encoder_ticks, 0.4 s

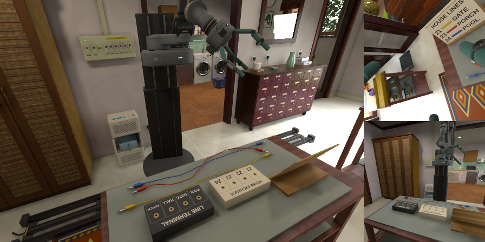R joints -60 60 26 131 89 48 49, 545 327 408, 42 65 -64, 53 -74 -41, 128. Torso joints 855. Base. Camera 1175 -50 521, -89 13 -44, 17 98 -4
1363,2734,2346,3535,3064,2597,2606,128,855,0,0,2048

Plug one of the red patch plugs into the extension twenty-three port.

1307,2760,2339,3559,3133,2599,2549,128,855,0,0,2048
